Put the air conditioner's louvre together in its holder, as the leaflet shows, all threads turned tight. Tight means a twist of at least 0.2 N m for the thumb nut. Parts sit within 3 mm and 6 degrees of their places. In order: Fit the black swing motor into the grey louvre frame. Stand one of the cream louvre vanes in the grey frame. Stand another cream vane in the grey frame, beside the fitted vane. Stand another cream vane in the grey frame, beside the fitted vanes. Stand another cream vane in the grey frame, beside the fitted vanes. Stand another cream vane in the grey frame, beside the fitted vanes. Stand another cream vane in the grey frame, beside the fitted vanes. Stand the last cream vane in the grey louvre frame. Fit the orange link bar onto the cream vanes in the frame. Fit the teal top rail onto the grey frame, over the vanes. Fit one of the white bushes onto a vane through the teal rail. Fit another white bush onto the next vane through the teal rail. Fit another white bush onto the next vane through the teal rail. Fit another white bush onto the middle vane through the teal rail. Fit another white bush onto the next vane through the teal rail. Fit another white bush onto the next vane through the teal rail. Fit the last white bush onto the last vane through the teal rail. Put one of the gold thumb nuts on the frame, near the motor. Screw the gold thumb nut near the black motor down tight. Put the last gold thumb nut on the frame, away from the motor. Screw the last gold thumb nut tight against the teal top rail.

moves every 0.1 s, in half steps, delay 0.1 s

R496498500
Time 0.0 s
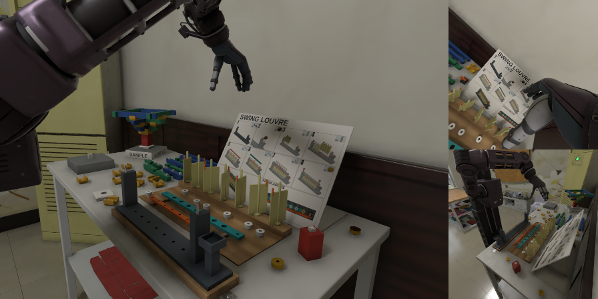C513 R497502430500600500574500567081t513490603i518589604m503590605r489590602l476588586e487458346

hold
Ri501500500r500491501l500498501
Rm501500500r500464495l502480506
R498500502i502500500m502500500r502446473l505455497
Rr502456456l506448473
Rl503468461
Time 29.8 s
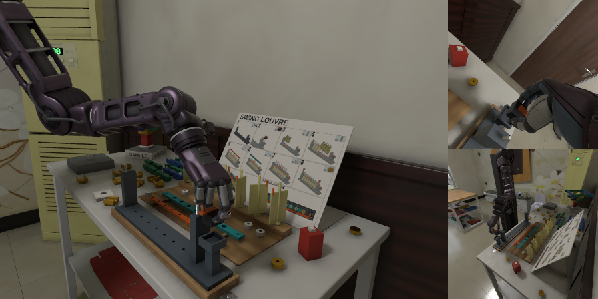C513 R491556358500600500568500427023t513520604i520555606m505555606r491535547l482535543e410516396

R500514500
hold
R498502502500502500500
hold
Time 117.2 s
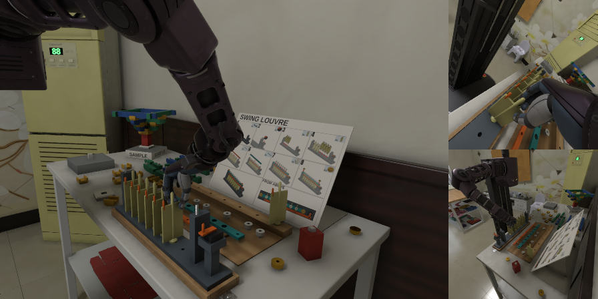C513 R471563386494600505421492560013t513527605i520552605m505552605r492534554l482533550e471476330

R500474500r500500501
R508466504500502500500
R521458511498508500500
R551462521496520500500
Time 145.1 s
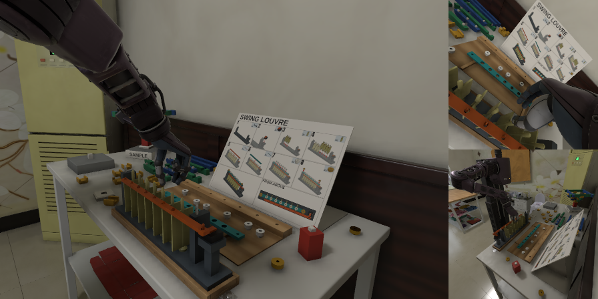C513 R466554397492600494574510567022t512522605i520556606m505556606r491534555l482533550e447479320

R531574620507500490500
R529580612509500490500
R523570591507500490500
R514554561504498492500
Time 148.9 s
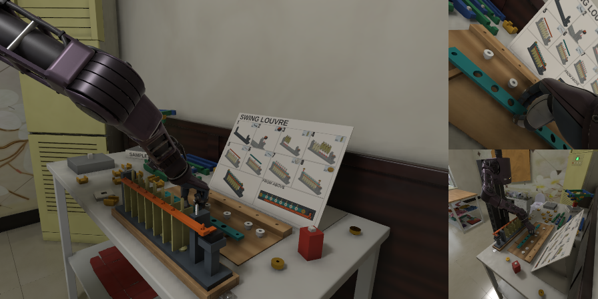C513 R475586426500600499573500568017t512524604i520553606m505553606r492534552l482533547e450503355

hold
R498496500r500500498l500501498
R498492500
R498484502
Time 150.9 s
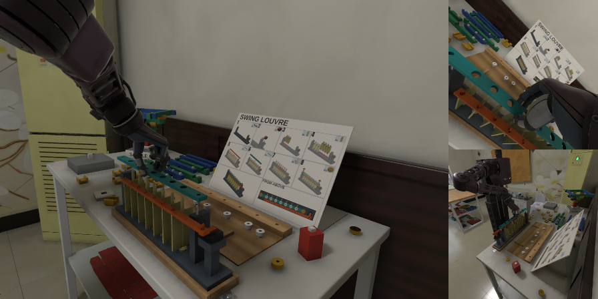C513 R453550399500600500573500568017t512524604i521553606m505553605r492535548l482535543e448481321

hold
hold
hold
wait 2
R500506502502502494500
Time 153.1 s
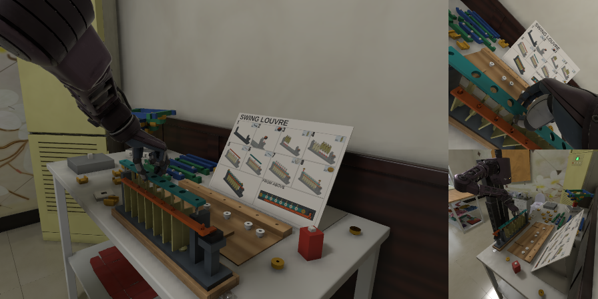C513 R454552399505600503575495566017t512524604i521553606m505553605r492535548l482535543e447483321

R498504500
R498508500t504520493i497489496r500501499l500500499
R498510502
R500510502
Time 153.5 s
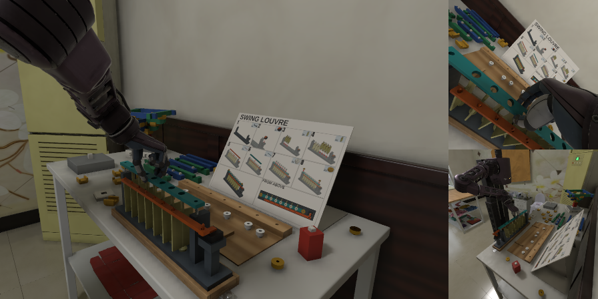C513 R454553399506600503576494565017t512524604i520553606m505553605r492535547l482535543e447484321

R500498502
hold
hold
hold
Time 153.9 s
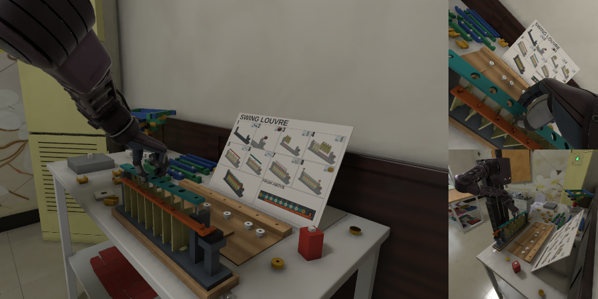C513 R454553399506600503576494565017t512523604i519552606m505553605r492535547l481535542e447484322

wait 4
R500498500500498500500t502520494r500501500
R500502500
R500506500
R498510500
R498510500
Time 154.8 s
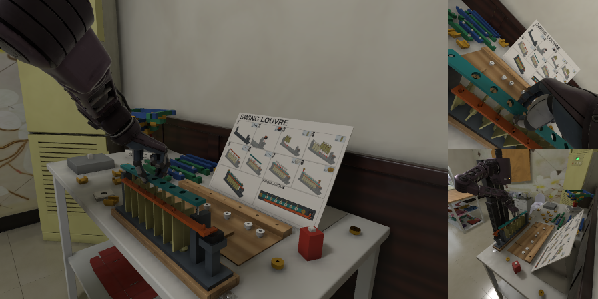C513 R454553399506600503575494566017t512523605i519552606m505553605r492536547l481535542e447484321

R498512502
R498512502
R498512500
R498510500
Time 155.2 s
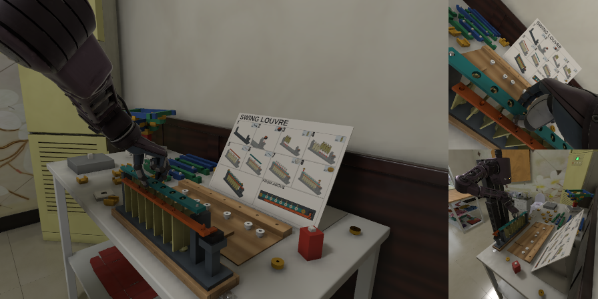C513 R454556399506600503575494566017t512523605i519552606m505553605r492536547l481535542e447485322

R498510500
R498510502
R498500502
hold
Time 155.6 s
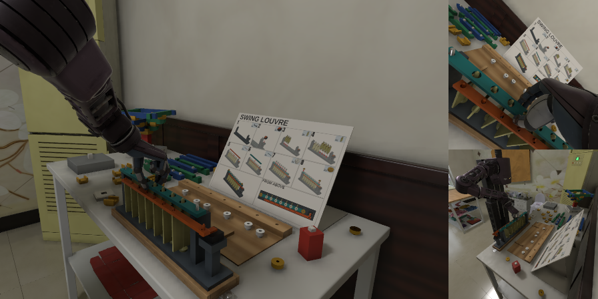C513 R454557399506600503575494566017t511523605i519553606m505553605r492536547l481535542e447486322

hold
hold
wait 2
Rt502516495i500492498m500494498
Rt501506498i500497499m500497499
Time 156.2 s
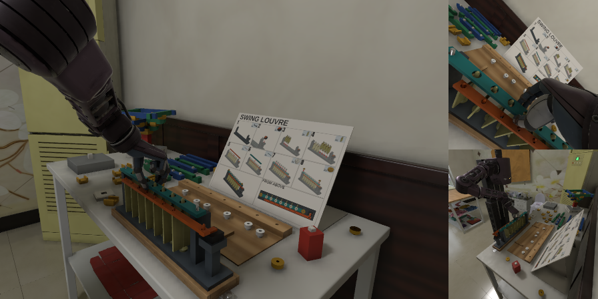C513 R454557399506600503575494566017t512523605i519553606m505553605r492536547l481535542e447486322

Rt500499500i500501500m500501500
Rt500497500i499503500m500503500
Rt500495500i499505500m500505500
Rt501488499i499514499m500513499r500500501l500500501
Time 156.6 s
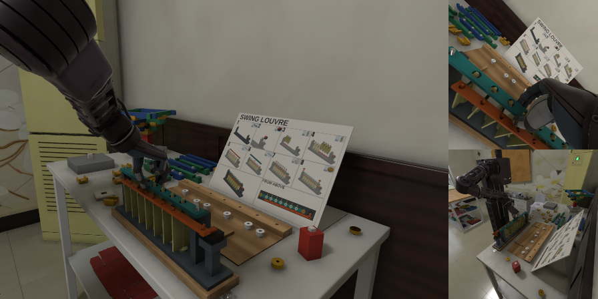C513 R454557399506600503575494566021t512522605i519555606m506555606r492536547l481535542e447486322

Rt501487500i500511500m500510500r500498505l501498504
Rt501488500i501507500r500499504l500499503
R498498500t500497500r500498506l501499505
Rt500502500
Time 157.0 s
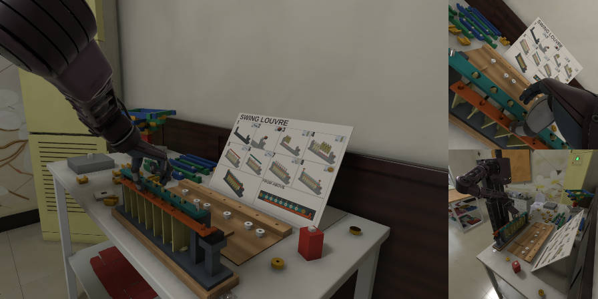C513 R454557399506600503575494566044t512509604i519566606m506566605r492535550l482533545e447486322

Rt500504500r500499504l500499503
hold
Rl500500501
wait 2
R498494502l500500501
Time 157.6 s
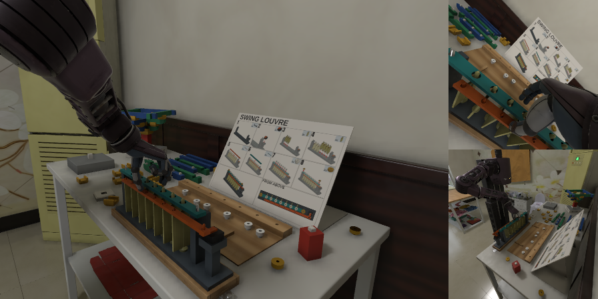C513 R454557399506600503575494566042t513512604i520566606m506566605r492534555l482533549e447486322

R498488502
R498480502
R500474502
R516468501500504500500
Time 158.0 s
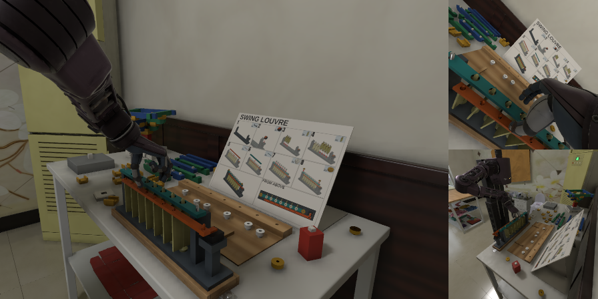C513 R454554399506600503575494566042t513512604i520566606m506566605r492534555l482533550e447485322

R536468500500506502500
R570490500498510502500
R600518500498514502500
R616540501500518502500
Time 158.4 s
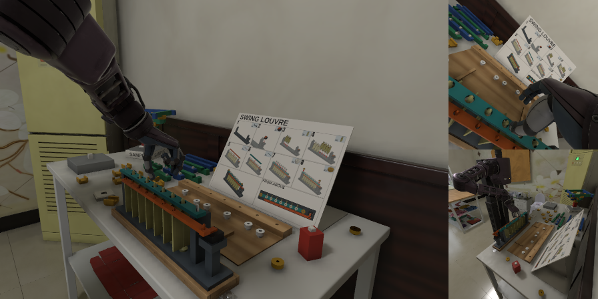C513 R463551399505600502578495562042t513512604i520566606m506566605r492534555l482533550e447482320

R620548499500518502500
R618550499500518502500
R620552499500518502500
R618552501498518502500e518524563
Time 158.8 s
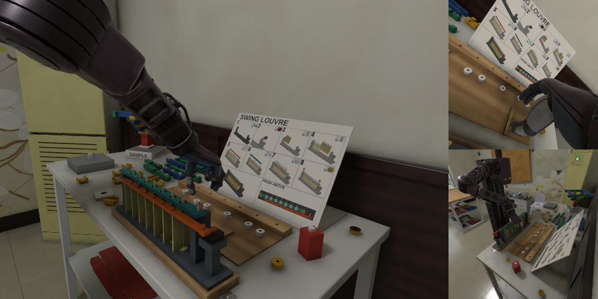C513 R487560399502600501585497552042t513512604i520566606m506566605r492534555l482533550e450485327

R620552501498518502500e521526581
R614552501498516502500
R604550500498514500500
R574540498500510498500
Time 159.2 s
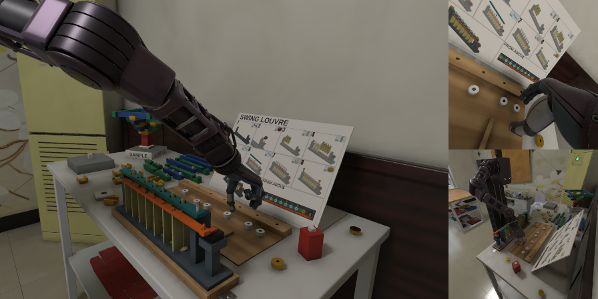C513 R510571398500600500591500542042t513512604i520566606m506566605r492534555l482533550e453490341

R544530499500508498500
R518520499
R504512500
hold
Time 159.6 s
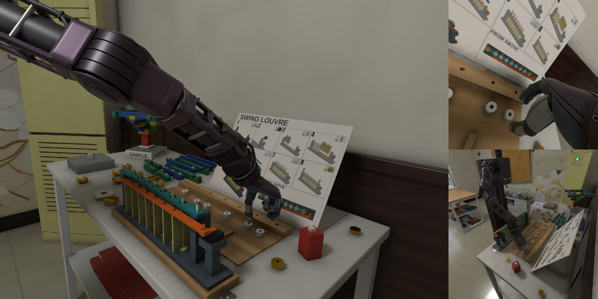C513 R519577398500600500593500538042t513512604i520566606m506566605r492534555l482533550e453496354

hold
R498500500
hold
hold
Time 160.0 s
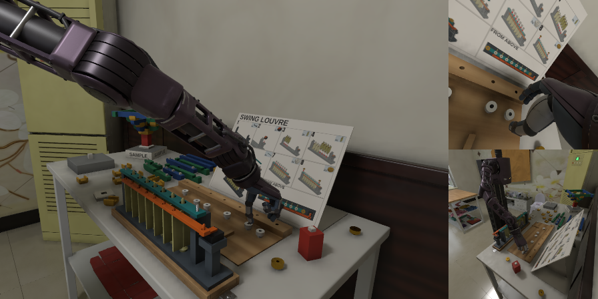C513 R519577398500600500593500538042t513512604i520566606m506566605r492534555l482533550e453496354

R496498502
hold
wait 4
R496498500
hold
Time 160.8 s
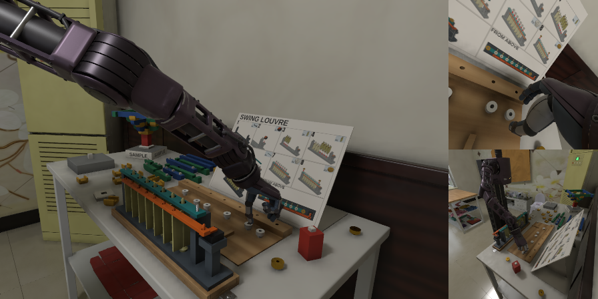C513 R519577398500600500593500538042t513512604i520566606m506566605r492534555l482533550e453496355

hold
hold
R496510500t500505500i500495500m500495500
R496526500
R496536502t500505500i500494500m500495500
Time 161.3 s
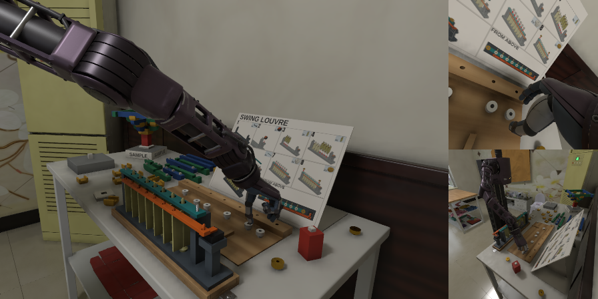C513 R519578398500600500593500538040t513512604i520566606m506565605r492534555l482533550e453497355

R496536502t500504500i500494500m500494500
R496526502t500504500i500494500m500495500
R496516500t500504500i500494500m500494500
Rt500504500i500493500m500494500
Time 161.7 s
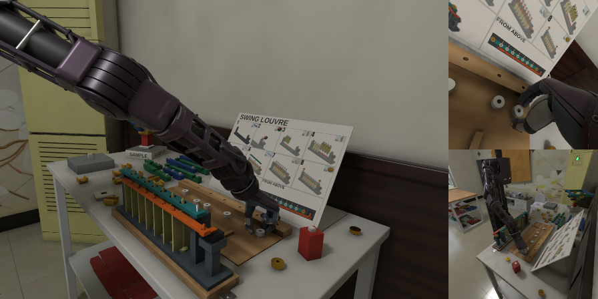C513 R518585398500600500592500538027t513518604i520558606m506558606r492534555l482533550e450502360

Rt500504500i500493500m500494500
R498498500t500504500i500493500m500494500
Rt500505500i500493500m500494500
Rt500501500i500497499m500498499
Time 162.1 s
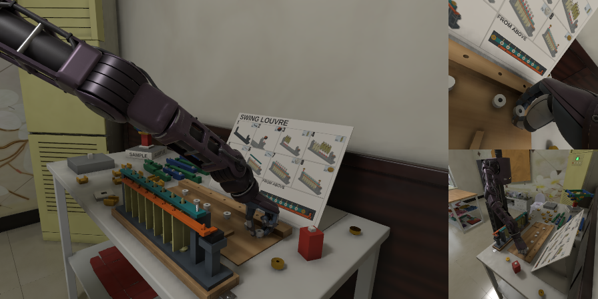C513 R518586398500600500593500538016t513522605i520550606m506551606r492534555l482533550e450503361

Rt500507498i499496498m499498498l500500499
R496494500t501513496i499495497m499496497r500500498l501500498
R494486500t502516495i499494497m499494497
R484470493500502500500t502514496i499493497r500500497l501500498
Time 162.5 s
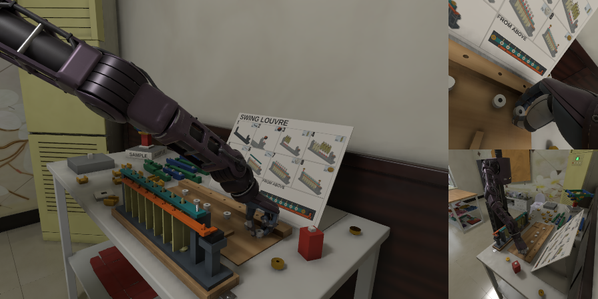C513 R518586398500600500592500538014t512523604i520548606m505550605r492534555l482533549e450503361

R469456484m500493497l501500498
R444438471500506500500i498492498r500500498
R422426461500508500500r500500498l500500498e503438382
R409416455500510500500
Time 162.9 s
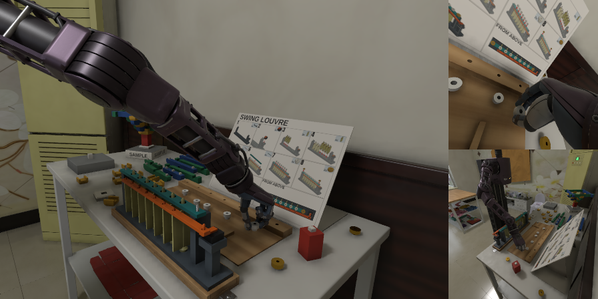C513 R513578395500600499593500536013t513524604i521548605m505550605r492534552l483533547e453496348

R403414452500510502500r500500498l500500498
R401414452500510502500
R401416450500510502500r500500498l500500498
R403424450500510502500
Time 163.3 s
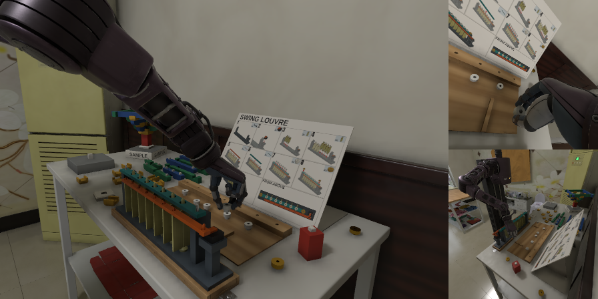C513 R495562386501600500595499530013t513524604i520548606m505550605r492533550l482533545e449484325

R407434452500510502500
R424458463500508502500r499501499l500501499
R447484475498506502500
R471504486
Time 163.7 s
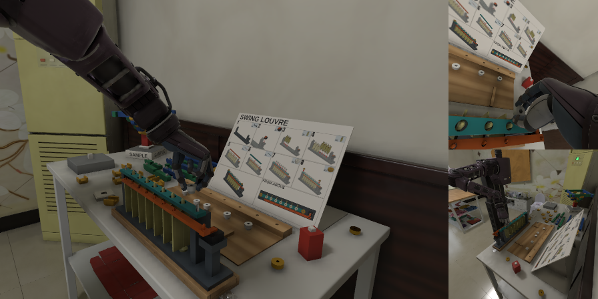C513 R478549377501600501597499523013t513523604i520548606m505550605r492534549l482533544e442475312

R488510495
Rr500501499l500501500
R498504502
hold
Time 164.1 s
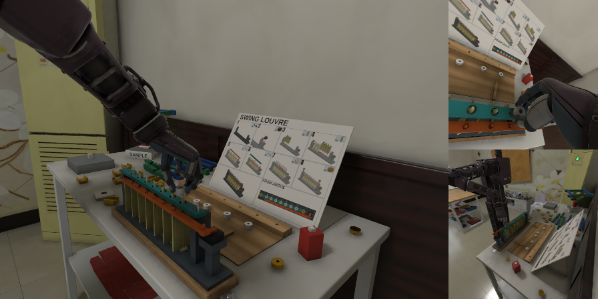C513 R475550375500600500598500522013t513524604i520548606m505550605r491534548l482534543e442475310

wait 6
R500500502
hold
R500500502
hold
hold
R500500502
R502500504
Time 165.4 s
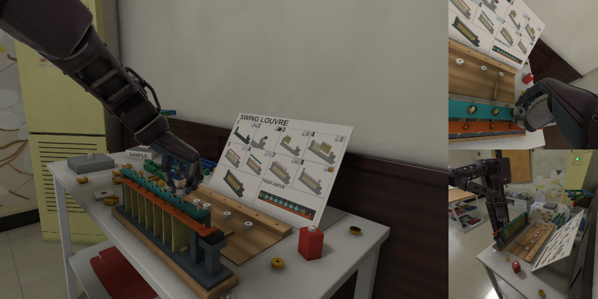C513 R475550375500600499598500522013t513523604i520548606m505550605r491535547l482535543e442475311

R504502504
R502504504
R500508502
R498510500
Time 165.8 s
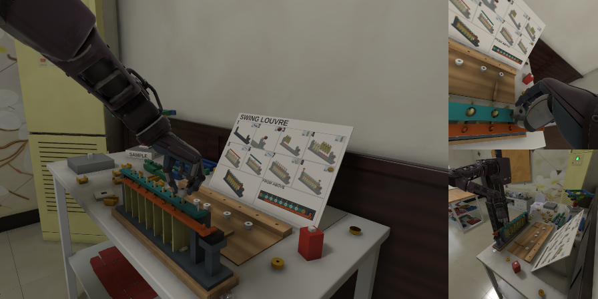C513 R476551376500600499598500522013t513524604i520548606m505550605r491535547l482535543e442475311

R498512500
R500512500
R500510502
R498510502
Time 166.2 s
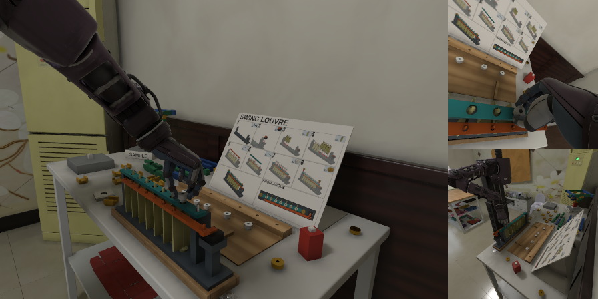C513 R476553376500600499598500522013t513523604i520548606m505550605r491535547l482535543e442476312

R498510502
R498512502
R498512500m500494498r500501499
R500500502
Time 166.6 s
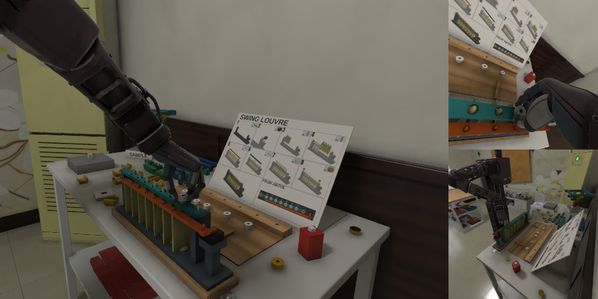C513 R476555376500600500598500522012t513524604i520548606m505550605r492535547l482535543e443477313

R500498500
hold
R498500500
hold
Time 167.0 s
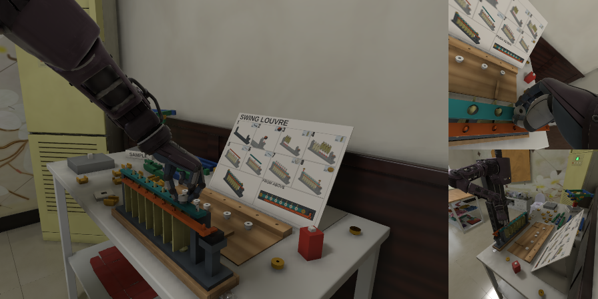C513 R476555376500600499598500522013t513523604i520548606m506550605r492536547l482535543e443477312

hold
Rt501512497m499495498
Rt500506499i499497499m500498499
Rt500499500i500501500m500501500
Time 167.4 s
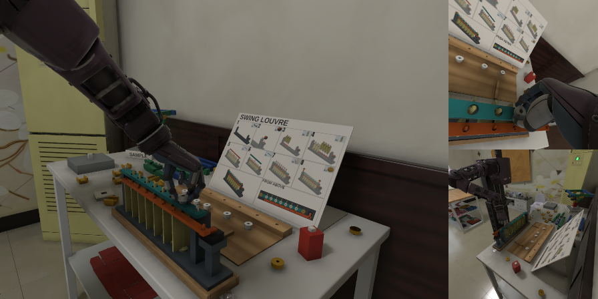C513 R476555376500600499598500522013t513523604i520548606m505550605r492536547l482535543e443477312

R498498502t500498500i500503500m500503500
R498492502t500496500i500505500m500504500
R498486502t500487500i501518499m500515500r500500501l500499502
R498482502t500488500i500517499m500514500r500498505l500499503
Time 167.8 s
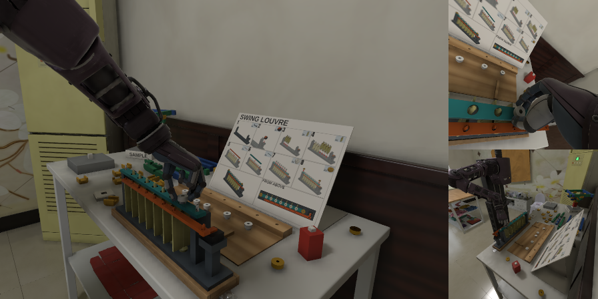C513 R476554376500600499598500522020t513520604i520552606m505554605r492536547l482535543e443477312

R496480500t500494500r500499504l501498503
R484484497i499504500r500499506l501499504
R470490492
R462498492r500499504l500500503
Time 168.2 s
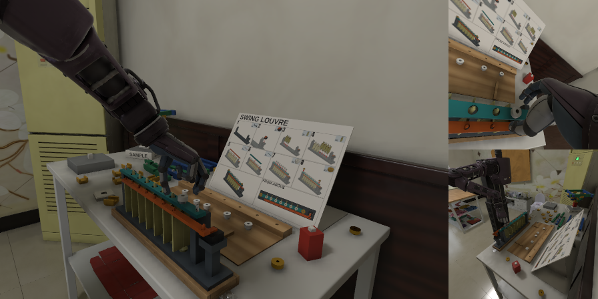C513 R474551375500600499598500522043t513511604i520567605m505566605r492534552l482533547e442475311

R464502492502500500500r500500502
R476508495r500500501
R490512497
R498516502
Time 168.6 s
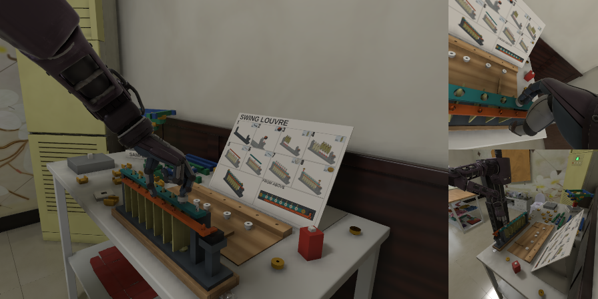C513 R468551374500600500598500522042t513512604i520567605m505567605r492534555l482533550e440474309

R498520502
R498528502
R498532502
R498530502m500502502
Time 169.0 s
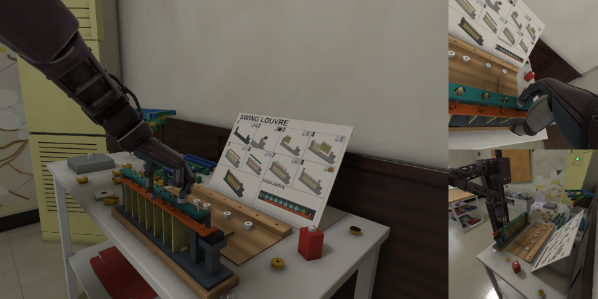C513 R468553374502600501598498522041t513512604i519566605m505565604r492534555l482533550e441475310

R498526502498500506500i501500501m500503502
hold
hold
R498516500i501501501m501504503
